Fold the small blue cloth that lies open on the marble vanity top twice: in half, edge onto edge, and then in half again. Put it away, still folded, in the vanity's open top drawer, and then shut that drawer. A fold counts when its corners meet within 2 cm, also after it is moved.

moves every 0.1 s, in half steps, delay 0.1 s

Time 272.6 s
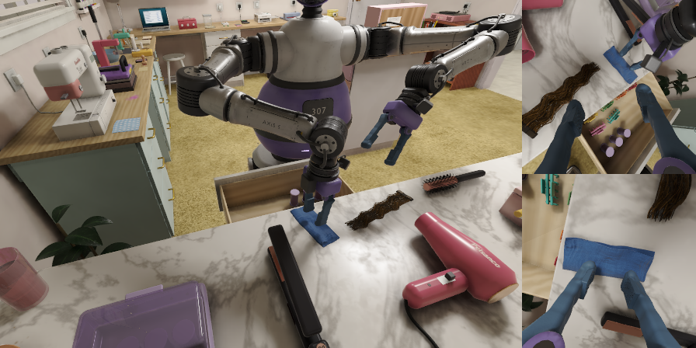C538 R530624363494600496545499411035e461555400 L570595388446570452419441505070e665543458

R502524496
R502528499
R500526500
R498516507500506497500
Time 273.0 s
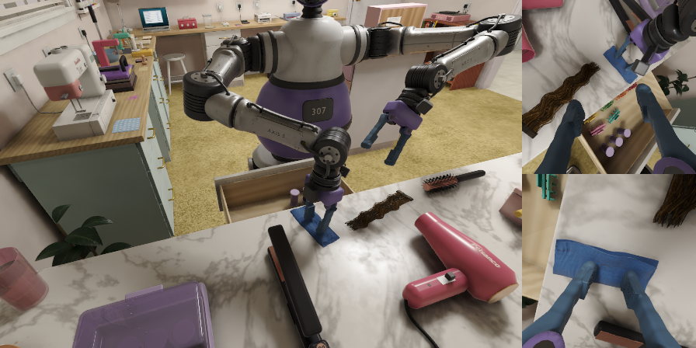C538 R530630362493600496548500412035e464558399 L570595388446570452419441505070e665543458

R493506516502510496500
R488502526502514496500
R489502530503516495500
R487502532503518495500
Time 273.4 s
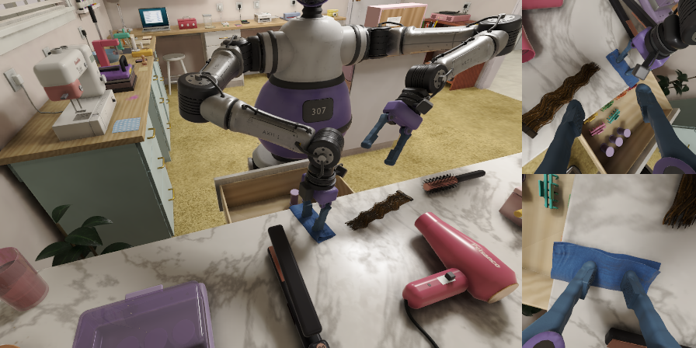C538 R529631366495600498540500408035e460559400 L570595388446570452419441505070e665543458

R487502532503518495500
R489502527503516495500e472498508
R491502521503512495500e477494507
R495502512500508497500
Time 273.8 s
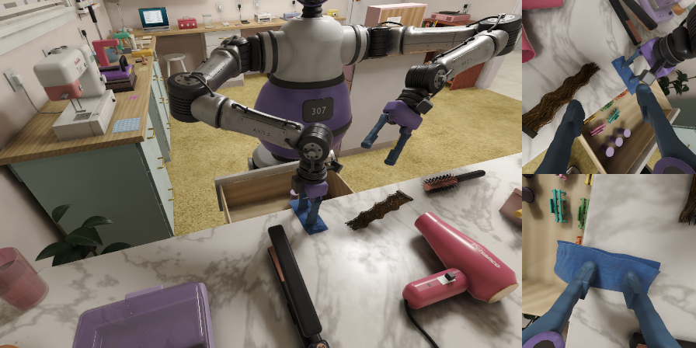C538 R526631373500600500528500404035e453559402 L570595388446570452419441505070e665543458

hold
hold
hold
hold
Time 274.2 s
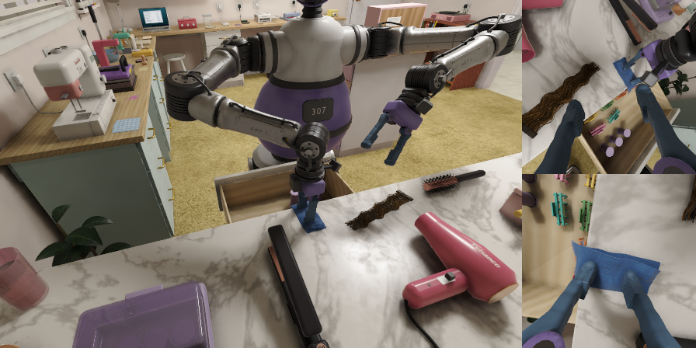C538 R526631373501600500526500404035e452559402 L570595388446570452419441505070e665543458

hold
hold
hold
hold
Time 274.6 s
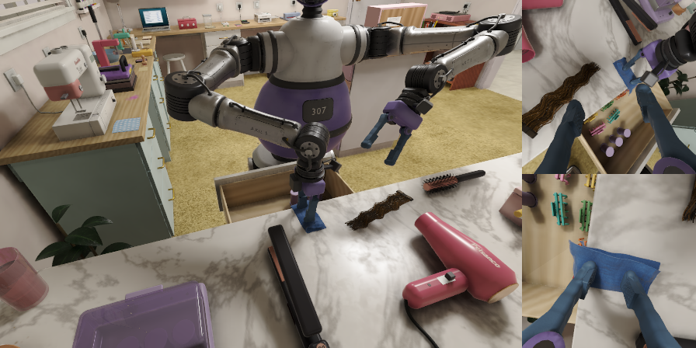C538 R526631373501600500526500404035e452559402 L570595388446570452419441505070e665543458

R498502513500498500500
R494502524500496500500
R492502528
R492504525
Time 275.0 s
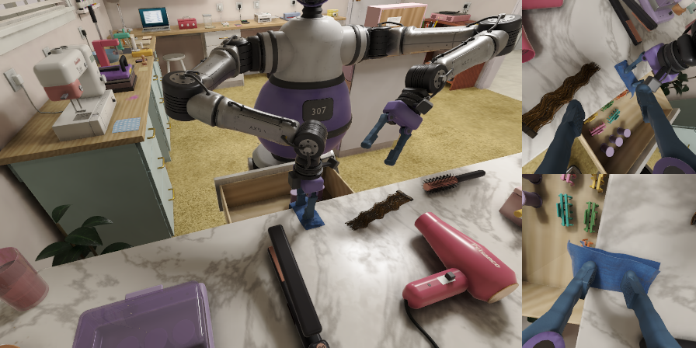C538 R525631377501600500528500404035e451559403 L570595388446570452419441505070e665543458

R496506514489500496500
R500508506476500494500
R498508501469500492500
R499508498469500492500
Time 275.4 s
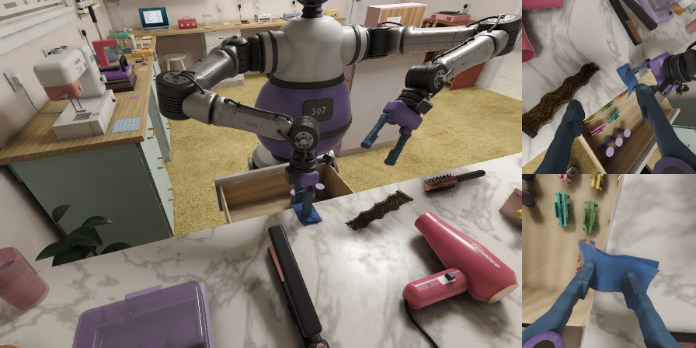C538 R524632379504599488528487405035e447559404 L570595388446570452419441505070e665543458

R500510497469500492500
R502510496469500492500
R500508494468500490500
R502510493470500489500
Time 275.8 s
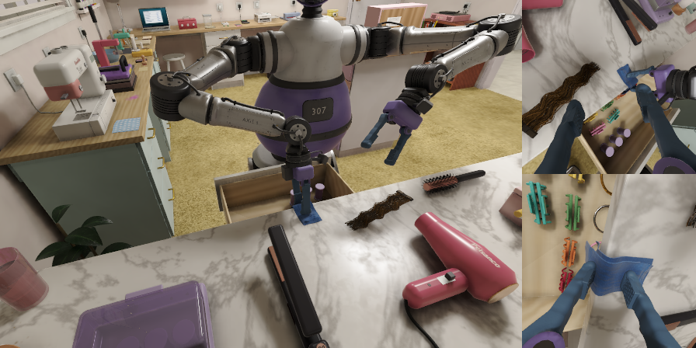C538 R524633379510593465526464411035e442560406 L570595388446570452419441505070e665543458

R500508494468500490500
R500506494469500492493e494514505
R500502497482500494500
R500500500493500498490
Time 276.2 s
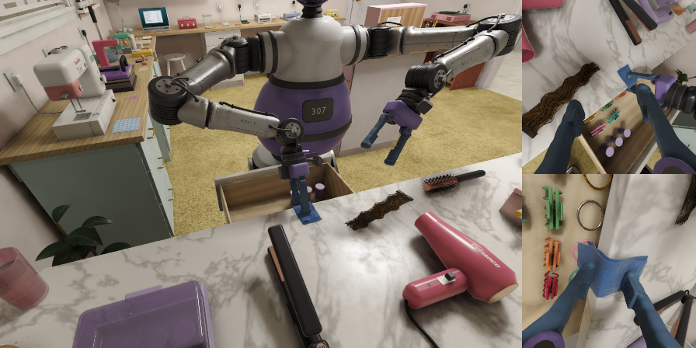C538 R524634379517582446523443421033e439564408 L570595388446570452419441505070e665543458

R500498500497500500490
R499498498500500500490
R499498498500500500490
R500498497500502500490
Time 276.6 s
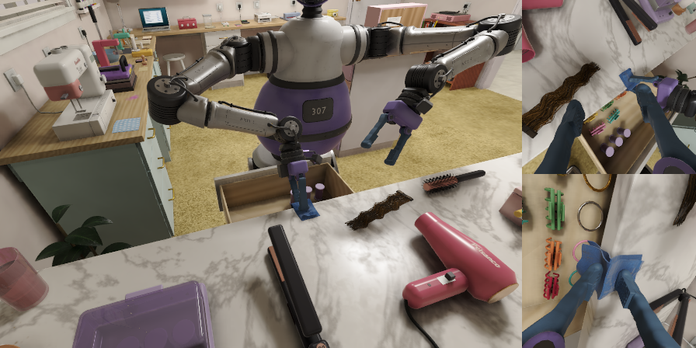C538 R524633380517582446523443421017e438564408 L570595388446570452419441505070e665543458

R499498498
R499498496498500501494
R500500497498500501495
R502500496
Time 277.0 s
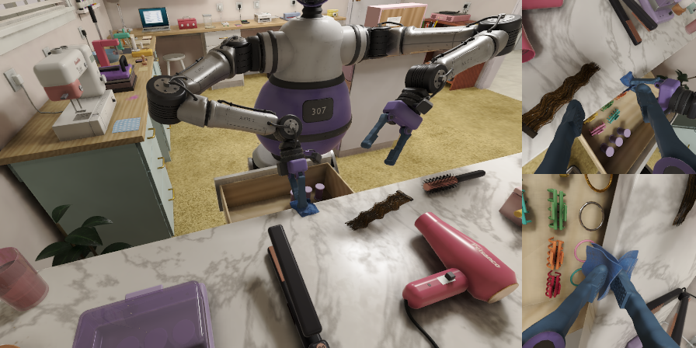C538 R524633381517582446524443421006e438564408 L570595388446570452419441505070e665543458

R499500496
R497498497
R495488504
R495474512
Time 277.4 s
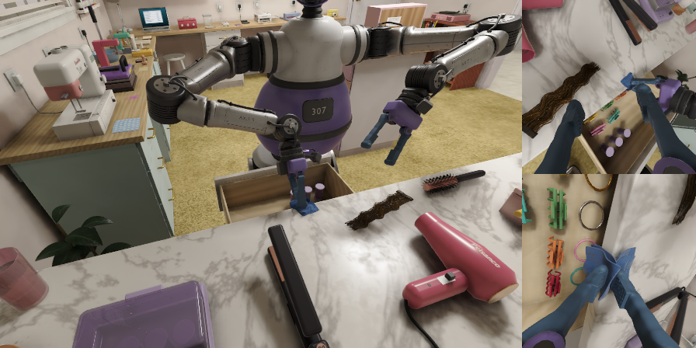C538 R523632381517582446523443421006e438564409 L570595388446570452419441505070e665543458

R496464511500500500490
R501456502
R508450485
R512450474
